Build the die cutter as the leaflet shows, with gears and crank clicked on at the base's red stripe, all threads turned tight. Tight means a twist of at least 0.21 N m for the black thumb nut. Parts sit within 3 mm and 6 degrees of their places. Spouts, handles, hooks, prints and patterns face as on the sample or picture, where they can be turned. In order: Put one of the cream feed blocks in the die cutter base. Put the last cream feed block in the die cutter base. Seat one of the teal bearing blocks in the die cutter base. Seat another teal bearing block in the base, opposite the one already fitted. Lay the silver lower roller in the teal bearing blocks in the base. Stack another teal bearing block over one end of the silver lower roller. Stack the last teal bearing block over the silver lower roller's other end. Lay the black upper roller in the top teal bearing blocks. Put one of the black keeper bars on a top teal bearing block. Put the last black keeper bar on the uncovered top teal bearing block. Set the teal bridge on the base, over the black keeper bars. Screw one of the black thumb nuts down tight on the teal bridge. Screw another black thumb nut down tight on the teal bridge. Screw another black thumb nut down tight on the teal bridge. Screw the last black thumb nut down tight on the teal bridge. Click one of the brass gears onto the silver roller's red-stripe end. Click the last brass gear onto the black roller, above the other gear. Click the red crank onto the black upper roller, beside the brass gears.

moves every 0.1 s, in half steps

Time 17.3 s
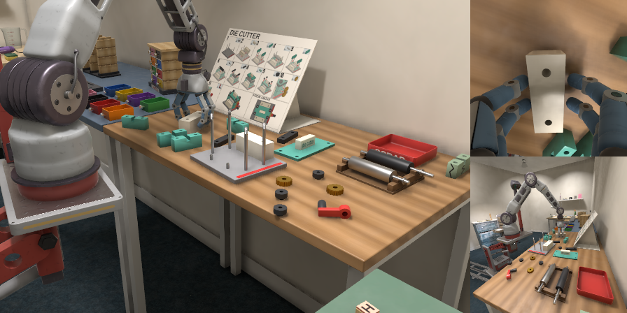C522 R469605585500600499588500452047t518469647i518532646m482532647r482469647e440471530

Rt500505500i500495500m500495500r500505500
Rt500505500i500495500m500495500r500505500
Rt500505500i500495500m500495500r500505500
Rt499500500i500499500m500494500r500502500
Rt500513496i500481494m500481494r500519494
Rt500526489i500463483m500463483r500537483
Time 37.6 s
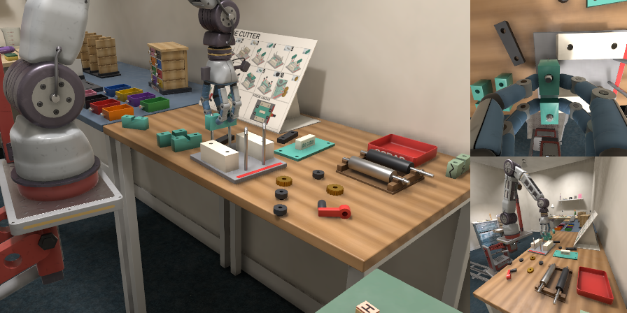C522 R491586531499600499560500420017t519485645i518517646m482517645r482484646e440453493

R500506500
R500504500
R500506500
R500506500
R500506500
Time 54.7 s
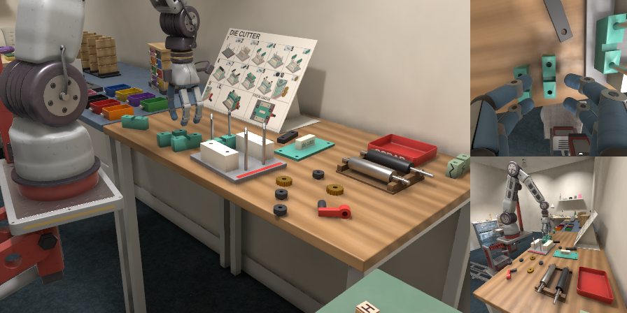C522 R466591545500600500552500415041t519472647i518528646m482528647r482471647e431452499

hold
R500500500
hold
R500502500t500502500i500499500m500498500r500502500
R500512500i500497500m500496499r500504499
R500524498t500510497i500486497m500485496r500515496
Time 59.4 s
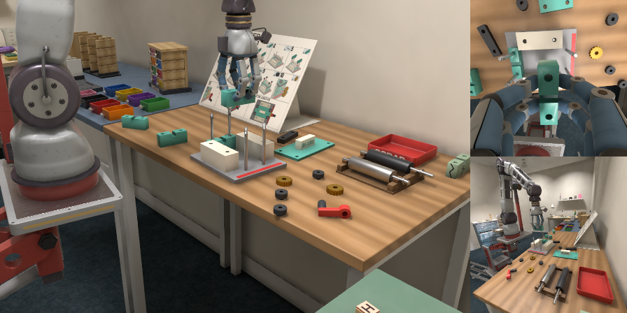C522 R505565510499600500559501419017t518484646i518517646m482516646r482483645e432448479

R566520442
R542528462
R519532485
R505522497
hold
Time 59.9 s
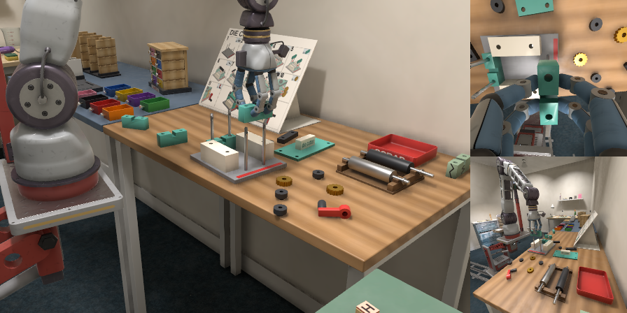C522 R512572503500600500560500420017t518484646i518517646m482516646r482483645e441451479

hold
hold
hold
R500504502500498500500
R500508502
R500510502
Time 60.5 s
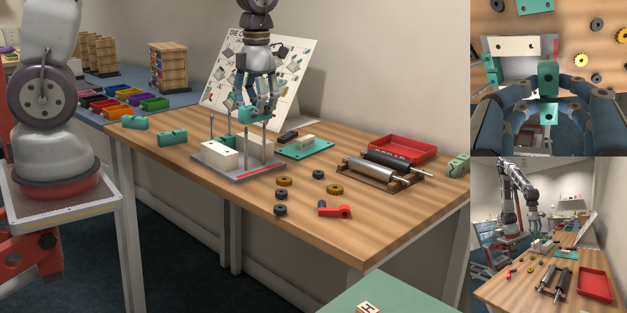C522 R512573504500600500561500421017t518484646i518517646m482516646r482483645e442451479

R500510502500498498500
R500510502
R500510502
R500510500
R500510500
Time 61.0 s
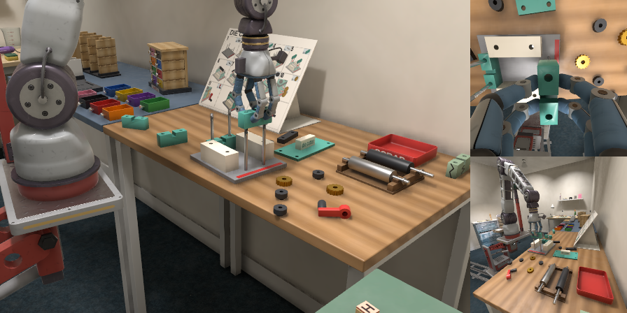C522 R512576504500600500561500421017t518484646i518517646m482516646r482483645e443452480

R500510500
R500510500
R500510500
R500510500t501532481i499454467r499543472
R500510500
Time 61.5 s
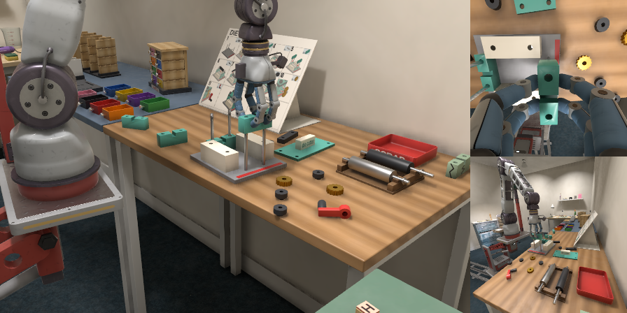C522 R512579504500600500561500421017t519484646i518517646m482516646r482483645e445453481

R500510500
R500510500
R500500500
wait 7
R500502500
R498504500
R498508500
R500510500
R500500500
hold
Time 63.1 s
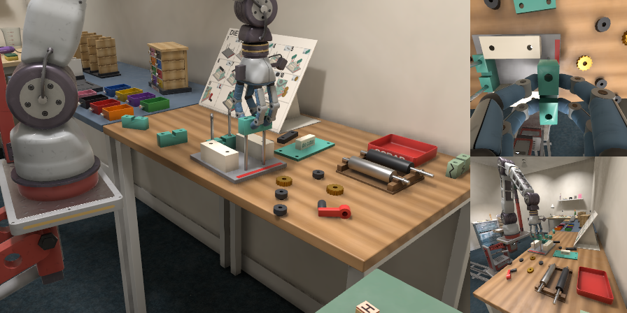C522 R512579504501600500561500421017t519484645i518517646m482516646r482483645e445453481

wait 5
R500502500
R500504500
hold
R498506500
hold
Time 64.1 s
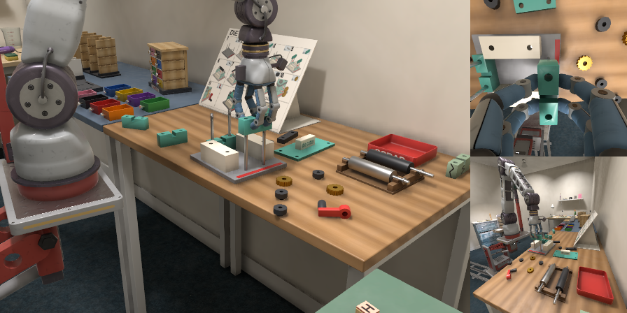C522 R512580504500600500561500421017t519484645i518517646m482516645r482483645e445453481

R500504500
R498502500
hold
R498500500
R500498502
R502500502
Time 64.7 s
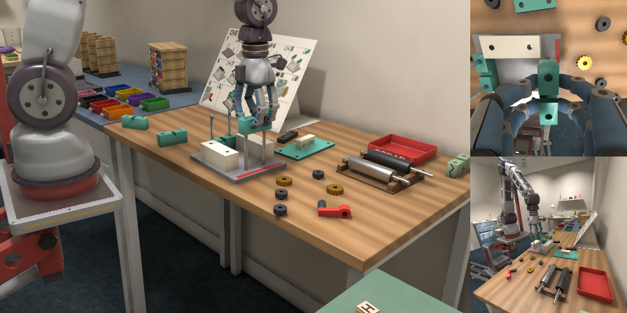C522 R512579504500600500562500421017t519484645i518517646m482516645r482483645e445453481

R502504502t499532482m500456470
R500506500
R500506500
R502506502
R502504502
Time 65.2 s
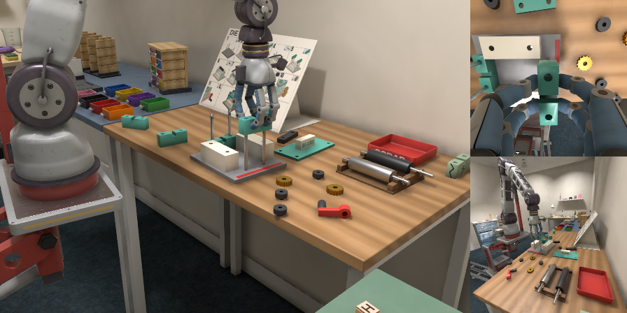C522 R512580504500600500561500421017t519484646i518517646m482516645r482483645e446453481

R500502498
hold
R500504498
hold
R500504500
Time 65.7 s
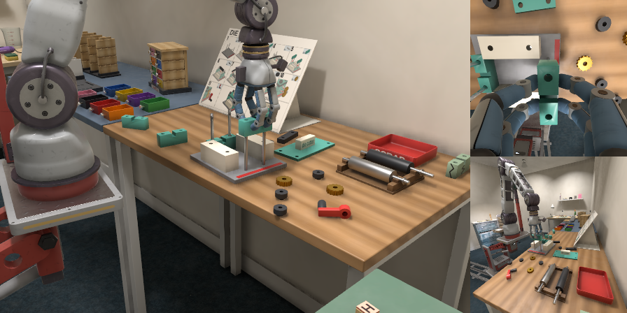C522 R512580504500600500561500421017t519484646i518516646m482516646r482483645e446453481

R500506500
R500506500
R500504500
R500504500
R500506500502500500500
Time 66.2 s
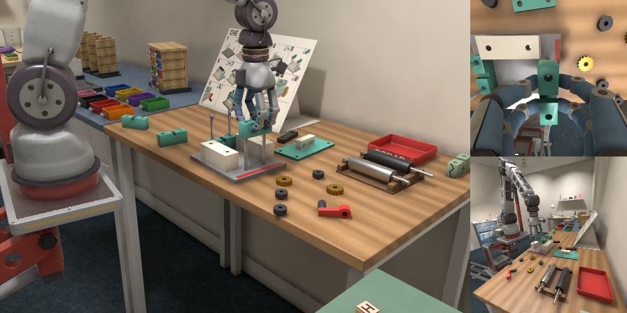C522 R512582504500600500561500421017t519484646i518516646m482516646r482483645e447453481

R500506500
R500506500
R500504500500500498500
R500506500
R500506500
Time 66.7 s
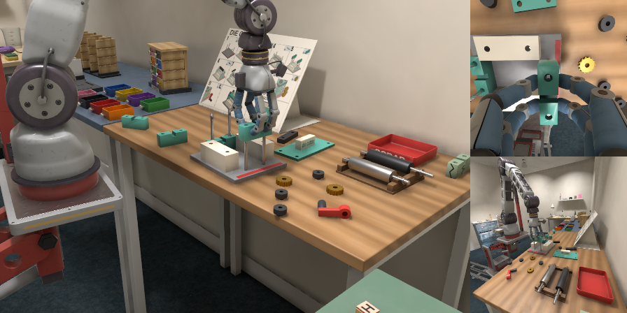C522 R512583504501600501561500421017t519484646i518516646m482516646r482483645e448454481

R500506500502500500500
R500504500
R500506500
R500506500
R500506500
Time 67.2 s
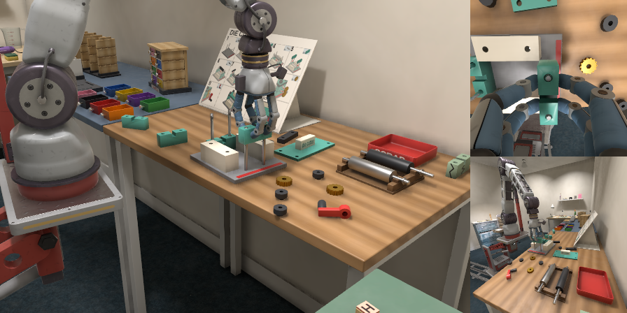C522 R512585504501600502561501421017t519484646i518516646m482516645r482483645e449454481

R500506500500500498500
R500506500
R500506500
R502506500502502500500
R502506500
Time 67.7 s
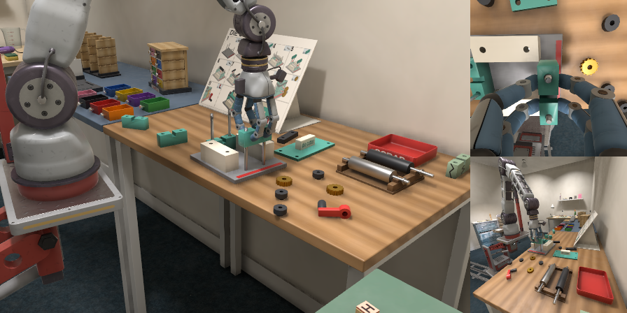C522 R512587504502600502561501421017t519484646i518516646m482516645r482483645e449455482

R502504500
R500504500
R500504500
R500506500
R500506500
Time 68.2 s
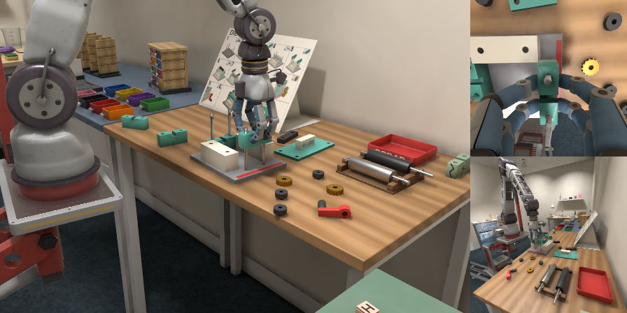C522 R512588504501600503561501421017t519484646i518516646m482516645r482483645e450455482

R502504500
R502504500
R500506500
R500506502
R500506502
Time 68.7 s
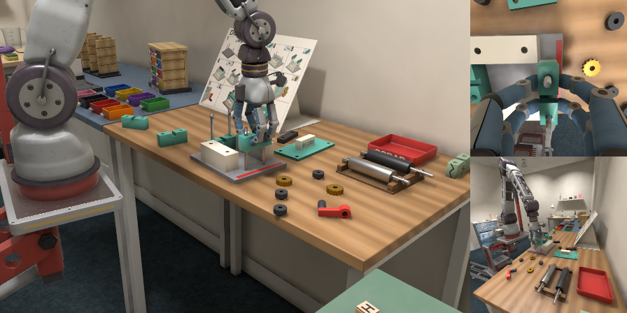C522 R512590504502600503561501421017t519484646i518516646m482516645r482483645e451456482

R500506500
R500506500
R500504500
R500504500
R500506500
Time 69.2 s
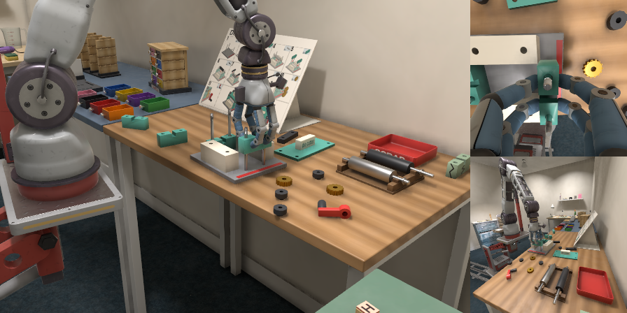C522 R512591504502600503561501421017t519484646i518516646m482516645r482483645e452456482

R500506500
R500506500
R500506500
R500504500
R500504500
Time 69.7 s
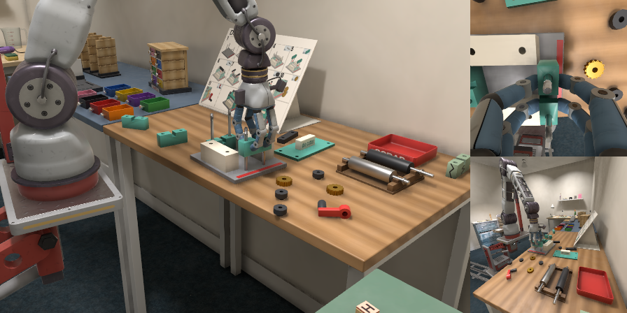C522 R512593504502600503561501421017t519484646i518516646m482516645r482483645e454457483

R500506500
R500506500
R500506500
R500506500
R500506500502500500500
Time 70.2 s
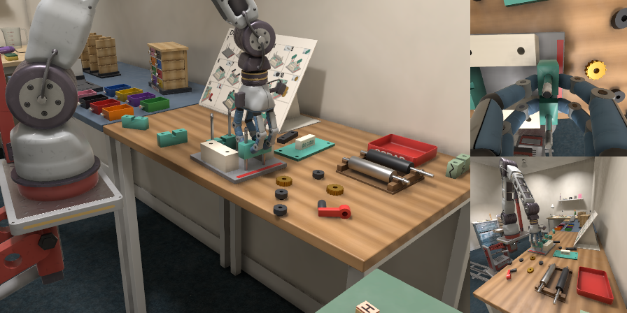C522 R512594504502600503561501421017t519484646i518516646m482516645r482483645e455457483

R500506502
R500506502
R500504500
R500504500
R500504500500500500500
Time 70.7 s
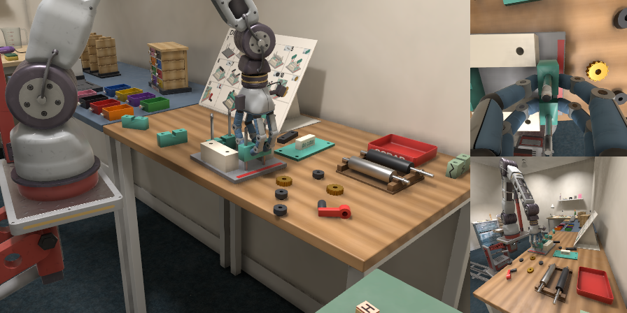C522 R512596504501600503561502421017t518484646i518516646m482516645r482483645e456458483

R500504502
R500504500
R500506500
R500506500500498500500
R500504500
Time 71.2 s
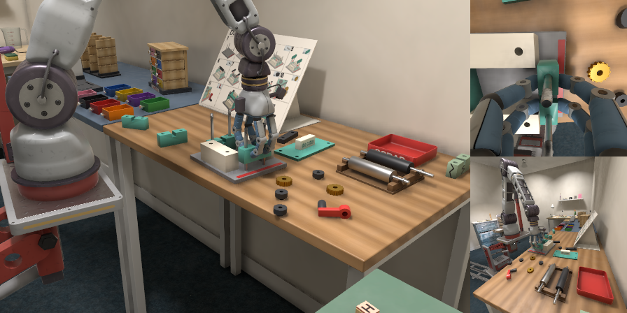C522 R512597504501600503561502421017t519484646i518516646m482516645r482483645e457458484

R502504500
R502506500500500498500
R500506500
R500506502
R502506502
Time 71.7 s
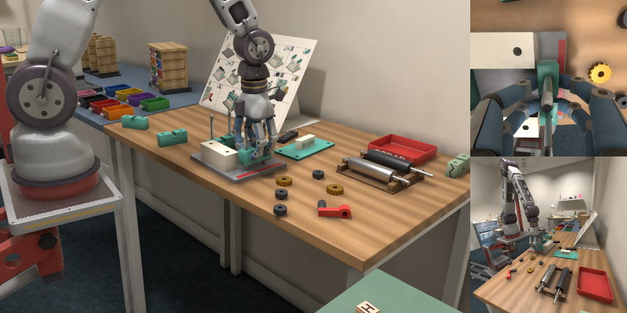C522 R512599504502600503562501421017t519484646i518516646m482516645r482483645e458459484

R502504500
R500504500
hold
hold
hold
hold
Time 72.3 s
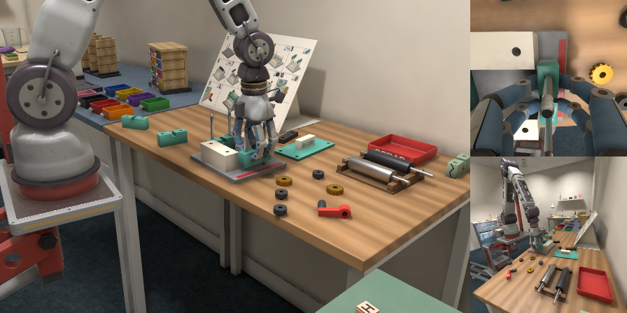C522 R512600504502600503562501421017t519484646i518516646m482516645r482483645e458459484

R500500500500502500500
hold
hold
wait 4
R500496500
R500492500
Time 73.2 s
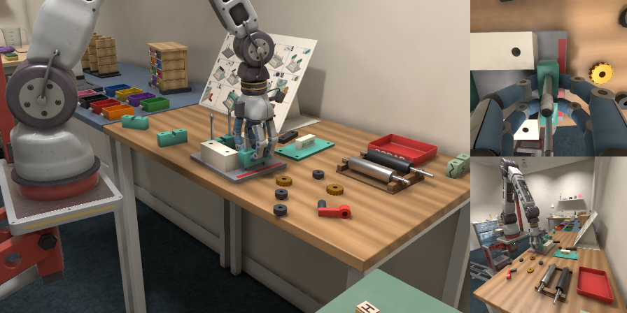C522 R512599504502600503561501421017t519484646i518516646m482516646r482483645e458459484

R500490500i500454466m500456471
R500488500
R500488500
R500488500
R500488500
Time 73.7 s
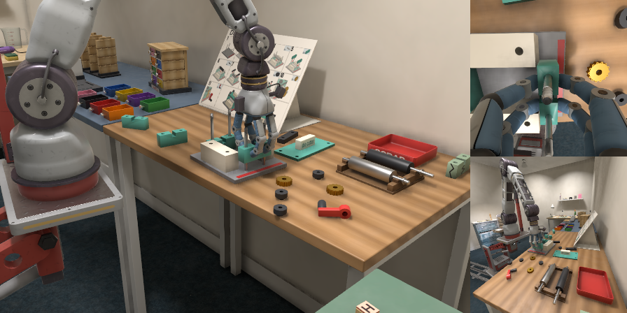C522 R512596504502600503561501421017t519484646i518516646m482516646r482483645e456458484

R500488500
R500488500
R500488500498500502500
R500488500
R502490500
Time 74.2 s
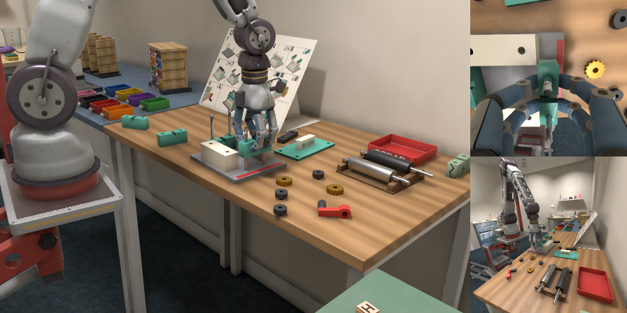C522 R512593504502600502561501421017t519484646i518516646m482516646r482483645e454457483

R500488500
R500488500
R500488500
R500490500
R500488500
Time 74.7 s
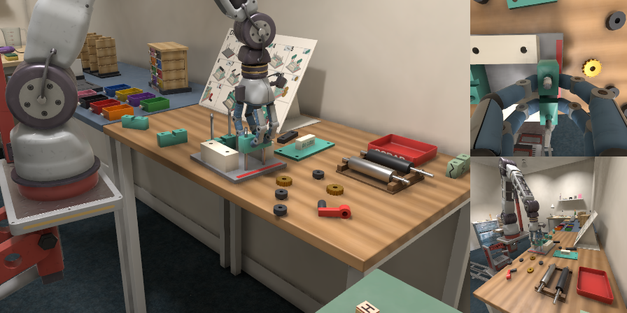C522 R512590503502600502561501421017t519484646i518516646m482516646r482483645e452456482

R500488500
R500488500
R500488500
R500488500498498500500
R500488500
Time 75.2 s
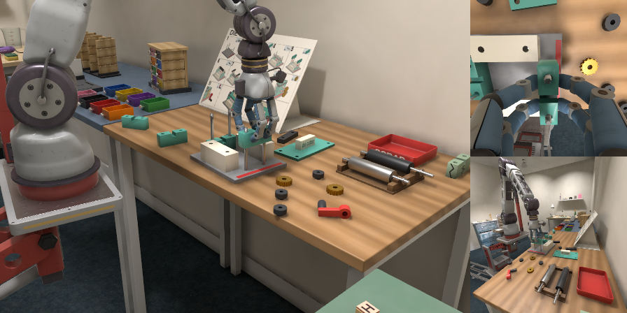C522 R512587503502600501562500421017t519484646i518516646m482516646r482483645e450455482

R500488500
R500488500500500502500
R500490500
R500490500
R500488500
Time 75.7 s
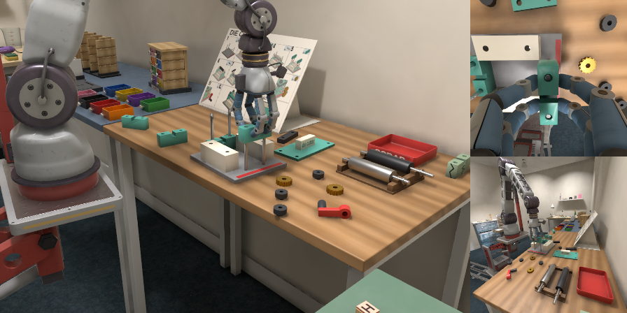C522 R512584503501600501562501421017t519484646i518516646m482516646r482483645e448454481

R500488500
R500488500
R500488500
R500490500498500500500
R500492500
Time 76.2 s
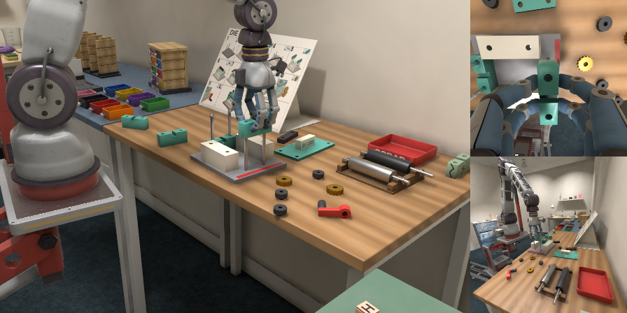C522 R512581503501600500562500421017t519484646i518516646m482516646r482483645e446453481

hold
hold
R500502500
R500514500
R500530500
R500546500
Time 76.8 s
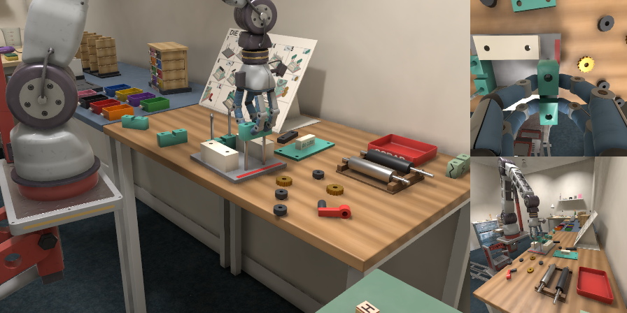C522 R512584503501600500562500421017t519484646i518516646m482516646r482483645e448454481

R500554500
R500558500
R500556500
R500548500
R500538500
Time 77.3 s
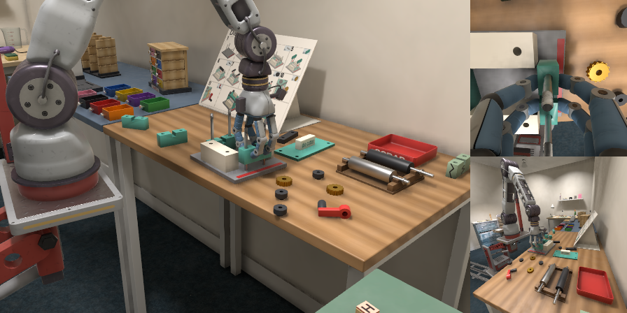C522 R512599503501600500562500421017t519484646i518516646m482516646r482483645e458459485

R500526500
R500518500
hold
hold
hold
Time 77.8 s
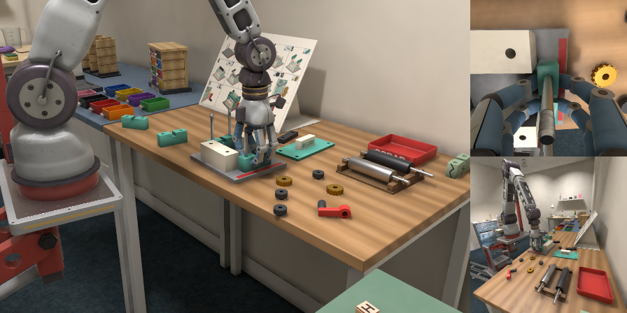C522 R512603503501600500562500421017t519484646i518516646m482516646r482483645e461461486

hold
Rt500517493i499473487m499475489r499524490
Rt500499500i500499500m500499500r500501500
R500498500i500501500m500501500r500500501
Rr500500499
Rt500500499r500500499
Ri500500499m500500499r500500499
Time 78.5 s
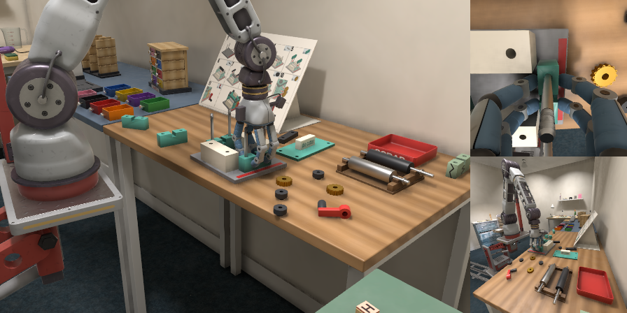C522 R512603503501600500562500421022t519481646i518519647m482519646r482480646e461461486

R500498500t500496500i500504500m500504500r500496500
R500494500t500491500i500510500m500510500r500491500
R500482500t500487500i500513500m500513500r500487500
R500466500t500491501r500490501
R498442500m500506500r500495501
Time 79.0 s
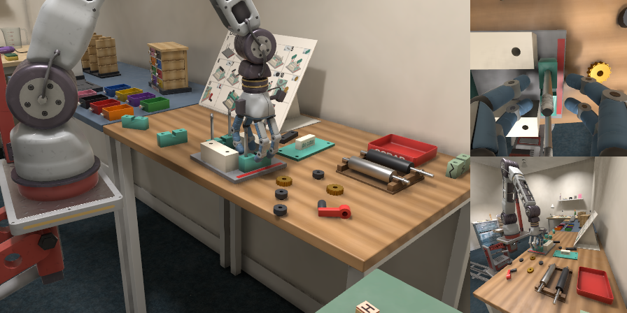C522 R512597503501600500562500421047t519468646i518531646m482531646r482468646e458459485

R498422500i500502500
R500412500
R502414500
R512422498500496502500
R529436494500488502500
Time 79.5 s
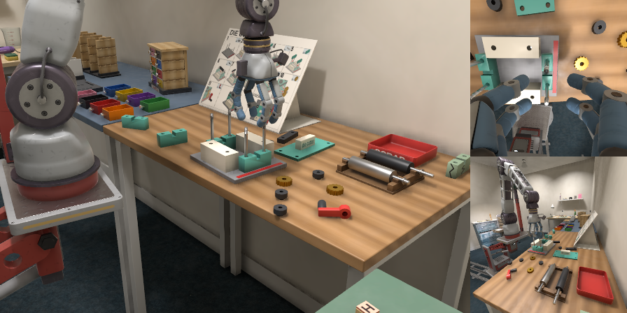C522 R514575503501600501563500423049t519468647i518532646m482532646r482468647e444452480

R552470492500466500500
R573502489498446500500
R587522485498436500500
R596526485500434500500
R598530485500434500500
